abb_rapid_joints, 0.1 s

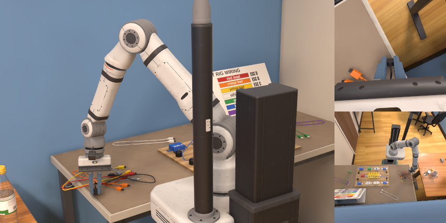R joints -39 37 118 20 29 39, 385 311 844, -15 10 -98, 31 95 5, 14. Torso joints 514. Base. Camera -1044 737 1576, 85 -43 -29, -46 -89 -3
MoveAbsJ [-39.0,36.6,118.4,20.3,29.5,38.8], vmax, fine, tool0;
g_MoveTo 14.0;
Set_torso [513.6];
Set_base [0.0,0.0,0.0];

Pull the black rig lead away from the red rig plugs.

MoveAbsJ [-41.6,39.7,111.2,10.5,38.9,51.9], vmax, fine, tool0;
g_MoveTo 0.1;
